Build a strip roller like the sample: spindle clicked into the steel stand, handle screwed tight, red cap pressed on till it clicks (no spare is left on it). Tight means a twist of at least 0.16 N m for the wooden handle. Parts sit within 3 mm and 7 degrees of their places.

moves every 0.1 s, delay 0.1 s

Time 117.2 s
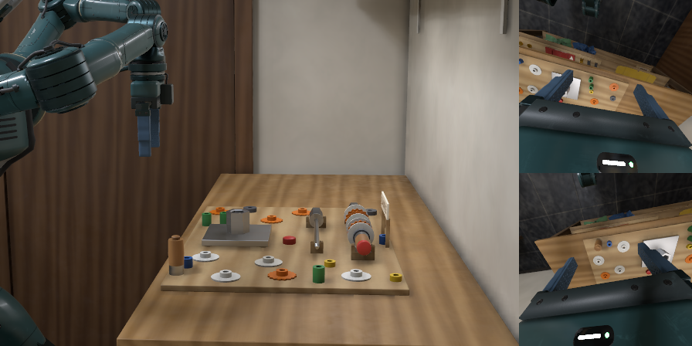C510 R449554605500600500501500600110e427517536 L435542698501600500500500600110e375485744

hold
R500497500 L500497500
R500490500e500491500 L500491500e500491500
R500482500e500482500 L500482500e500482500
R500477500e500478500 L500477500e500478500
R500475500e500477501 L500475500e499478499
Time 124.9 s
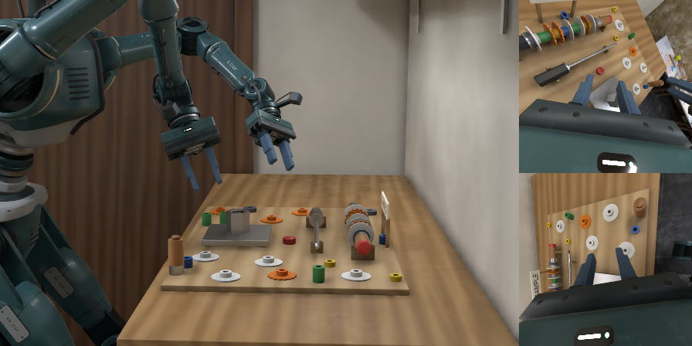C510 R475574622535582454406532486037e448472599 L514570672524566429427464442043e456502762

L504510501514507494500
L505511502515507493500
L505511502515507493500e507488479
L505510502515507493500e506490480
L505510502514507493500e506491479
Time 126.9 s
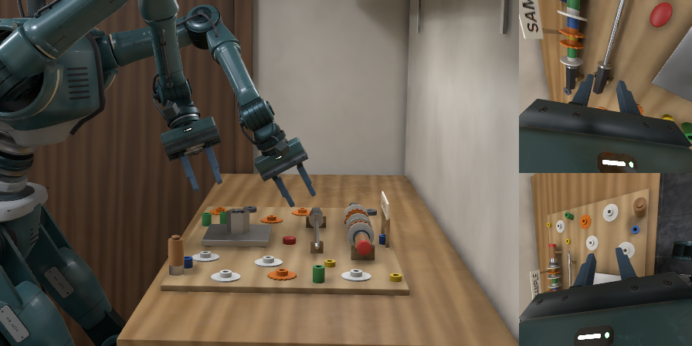C510 R475574622535582454406532486037e448472599 L526591675548587506412548502043e468496721

L501501500503502499500
L501500500
hold
hold
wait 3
R500501500502502499500
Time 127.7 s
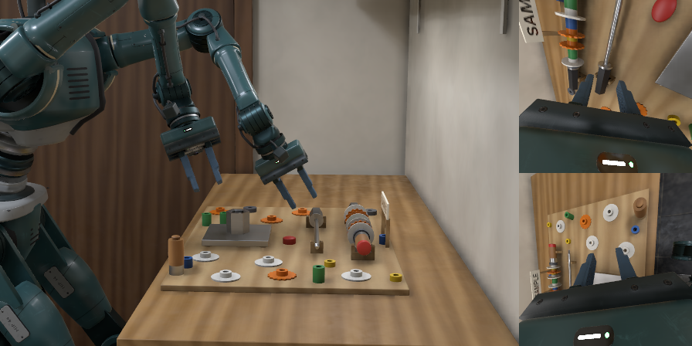C510 R475574622535582454406532486037e448472599 L526592675550586509413549506043e468498720

R500502499504505499500e503507487
R499503498507509499500e505512477
R500504497511514499500
R500505496515520498500e502517463
R500505495518525498500e499519457
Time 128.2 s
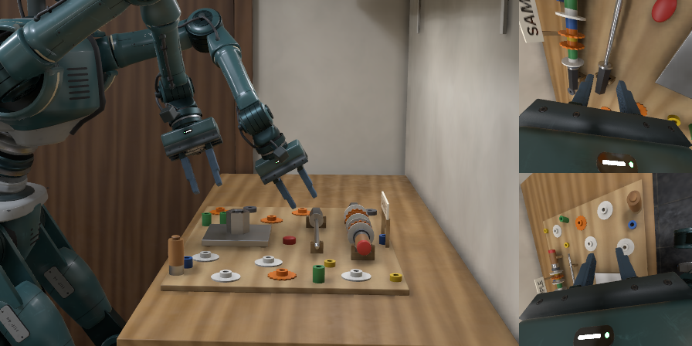C510 R475575621529587461406535507037e450478586 L526592675550586509413549506043e468498720

R500505494521530498500e494523452
R500504494523533498500e489524451
R500503494523533499500
R501501495523533500500
R502500495522534501500
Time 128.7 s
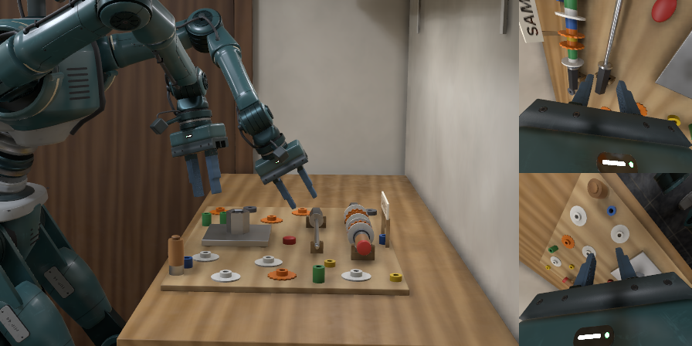C510 R475577618516597484428523565037e445487565 L526592675550586509413549506043e468498720

R502499495522534502500
R503499495522534502500
R504498494522535503500e473516469
R504498494523534505500e472514473
R504498494523534506500e471520474
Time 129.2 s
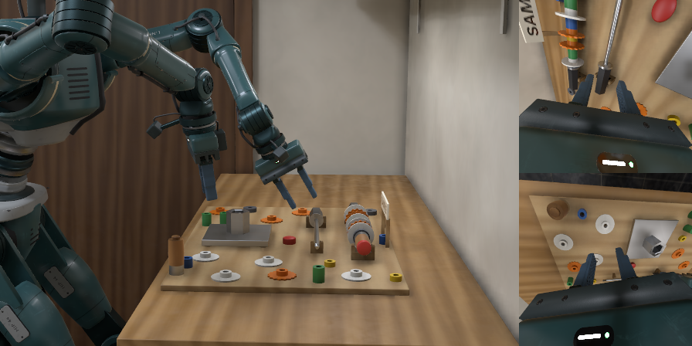C510 R477577615513598518486484598037e432496546 L526592675550586509413549506043e468498720

R505497492522534507500e471525476
R506498490521534508500e471522479
R506499490521535509500
R506501489520534510500
R506503487520533512500
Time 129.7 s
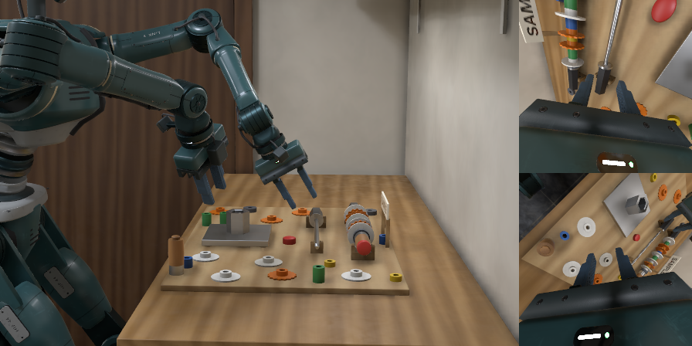C510 R479576610522586546551449570037e416507534 L526592675550586509413549506043e468498720

R507505486520533514500
R507509484519534515500
R507513483518534516500
R506517482518533517500
R506521481517532518500
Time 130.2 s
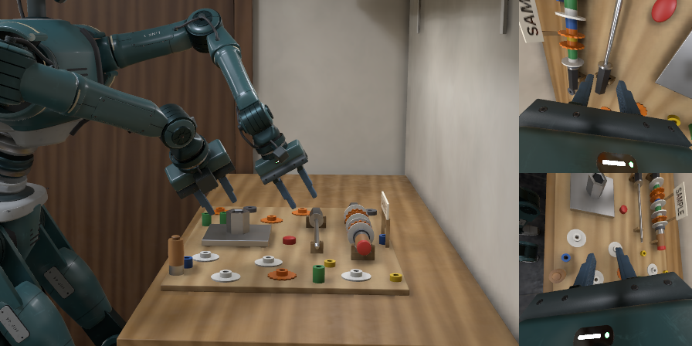C510 R483580602535574557589455503037e406514530 L526592675550586509413549506043e468498720

R505524482515529517500
R504525483513526516500
R503522485510521513500
R503519489507516510500
R502514493505510507500
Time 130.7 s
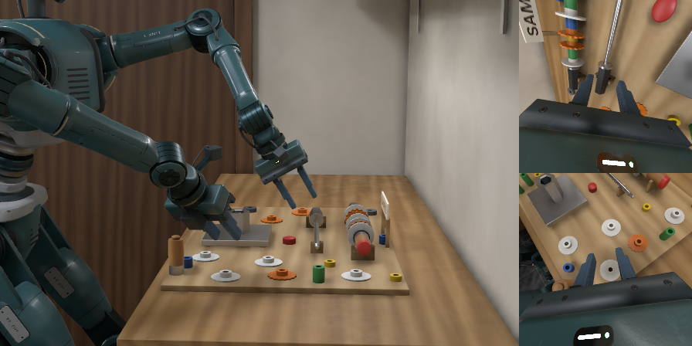C510 R486592592543570556584490447037e404518530 L526592675550586509413549506043e468498720

R501508496503506504500
R500503498501503502500
hold
R500500500
hold
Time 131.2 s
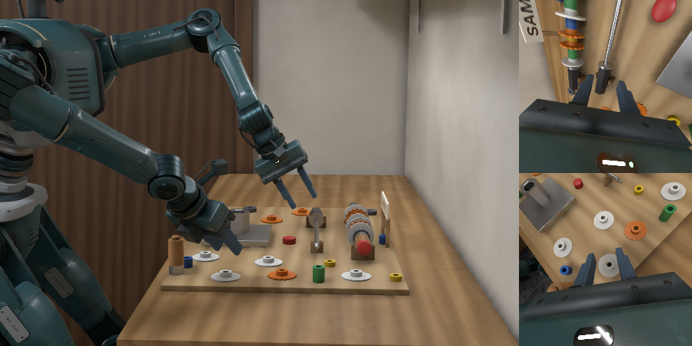C510 R486597590544571555578500437037e405519530 L526592675550586509413549506043e468498720

hold
L503505501
L506510502500499500500e503513503
L510516503e505524505
L513519505500499500500e504526505
L512519503e503526503
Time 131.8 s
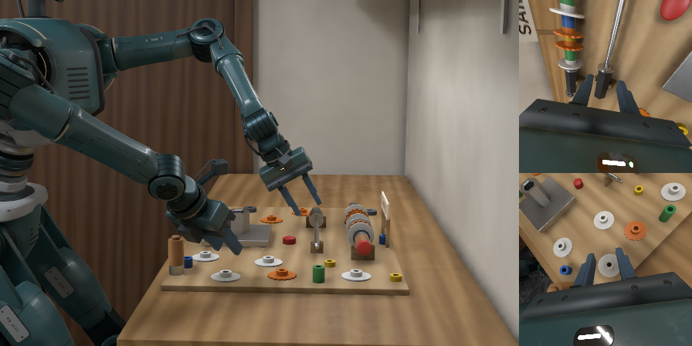C510 R486597590544571555578500437037e405518530 L530598676549586509413549505043e470504721

L509515501e502524504
L506511500e501519504
L505509500500500499460e501515501
L503506499500500499460e500509501
L501502499500500500463e500508502
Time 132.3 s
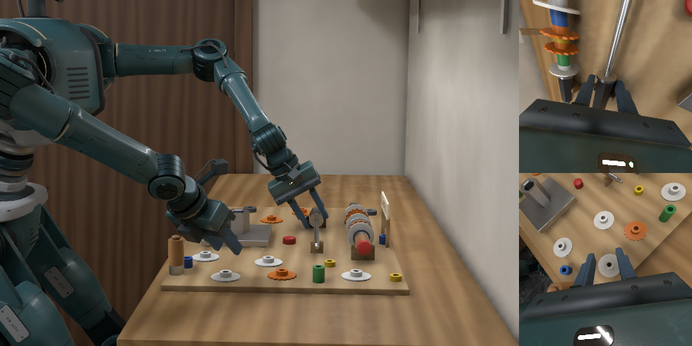C510 R486597590544571555578500437037e405518530 L534605677550586510413549505033e471516723

L500501500
hold
hold
L500494500
L500486500
L499478500497500500500
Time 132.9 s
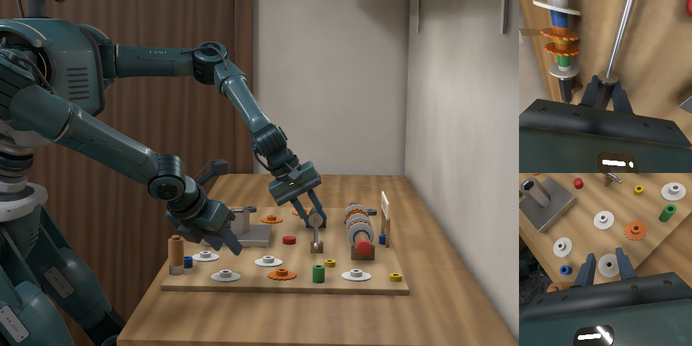C510 R486597590544571555578500438037e405519530 L534604677549586510413549505026e471517723

L496477500494500500500
L494483501489500501500
L491490500485500501500
L490493500483500501500
L490493499483500502500
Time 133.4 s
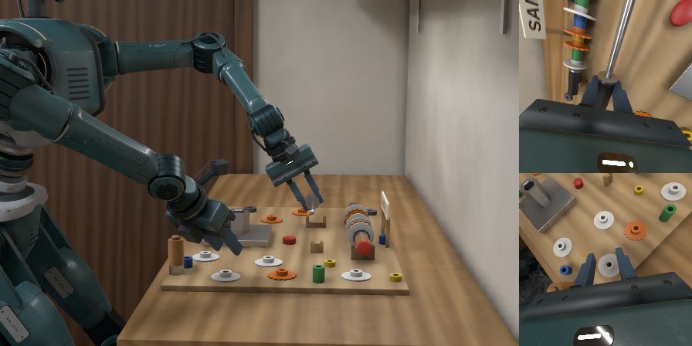C510 R486597590544571555578500438037e405519530 L531595677549587496413549497026e469512735

L490493500483500502500
L489493500482500501500
L489492500482500501500e489504528
L490491500482500502500e488502526
L490491500483500502500
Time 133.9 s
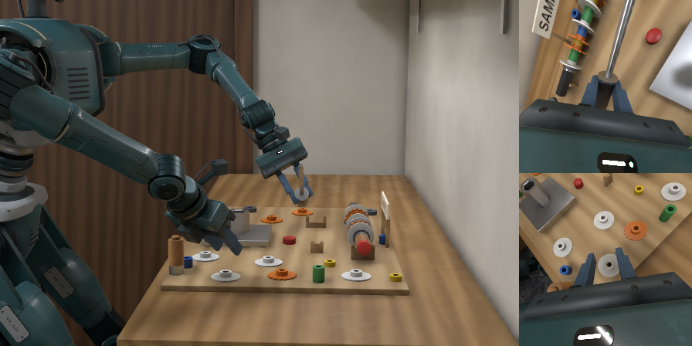C510 R486597590544571555578500438037e405518530 L526590677547582467412544481026e463513752

L489492500483500501500
L489492500483500501500
L490491500482500502500
L490490501482500502500
L489490501483500501500
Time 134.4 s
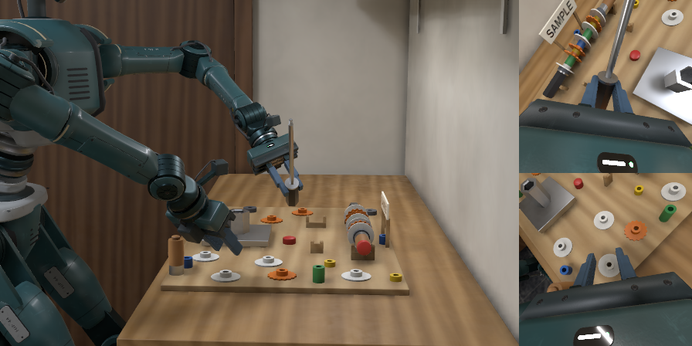C510 R486597590544571555578500438037e405519530 L520585677545567442411533468026e456517764

L489490500483500501500e484515518
L489491499482500502500e480531519
L490490500482500501500e474543519
L489489500482500501500e470551515
L489488501482500501500e469549510
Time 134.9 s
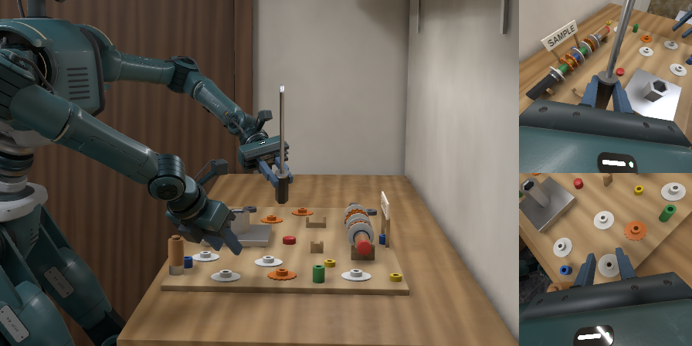C510 R486597590544571555578500438037e405518530 L515580678544546423410518459026e446530774

L490487502482500501500e470544505
L491487503482500500500e472539501
L492489502483500500500
L495491502487500500500
L497494502492500500500
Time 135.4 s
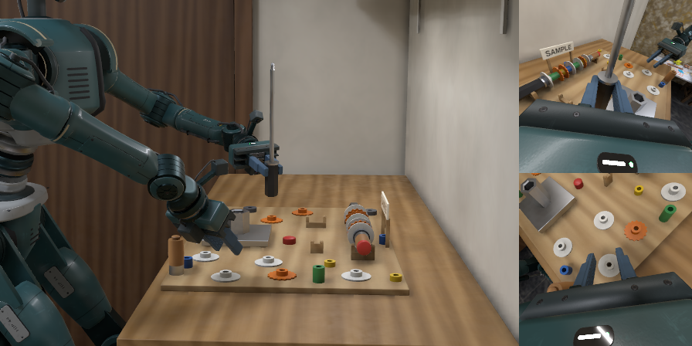C510 R486597590544571555578500438037e405518530 L509574680543517412410502456026e428555776

L498496500496500500500
hold
hold
L500500500
hold
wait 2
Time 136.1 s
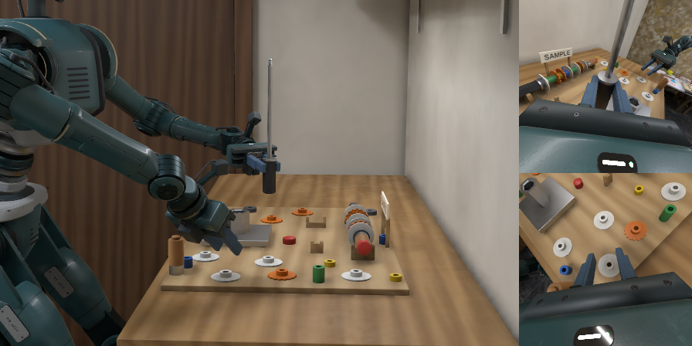C510 R486597590544571555578500438037e405518530 L508573680543513411410500456026e427557776

L495499493
L488499484
L482500474500499500500
L477500467
L474500465
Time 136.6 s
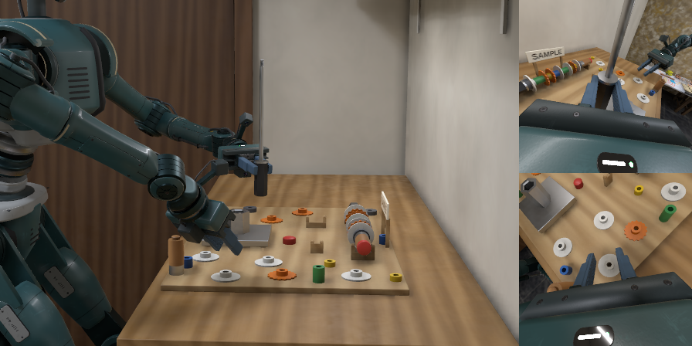C510 R486597590544571555578500438037e405518530 L502573671544513411411499455026e428557775

L475501466
L480503473501500500500
L486505481
L493508491500500500500
L497510498
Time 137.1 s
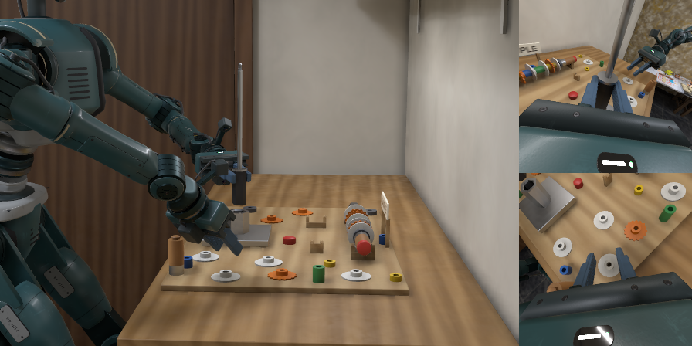C510 R486597590544571555578500437037e405518530 L492576656544513411411500455026e436554772

L500512500
L500514500
L500517500
L500521500
L500518500
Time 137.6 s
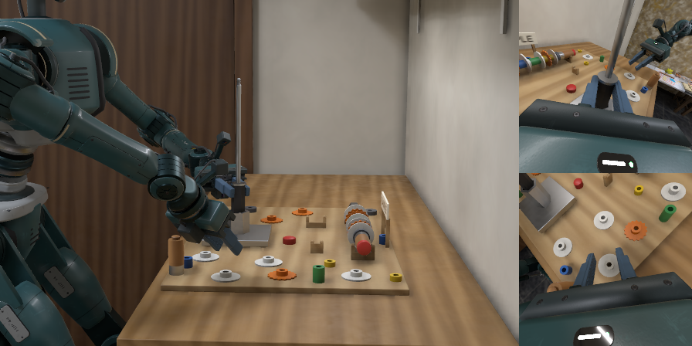C510 R486597590544571555578500438037e405518530 L491584656544513411411499455026e431563769

L500514501
L500511501
L501510501500499500500
L501509500
L500511501
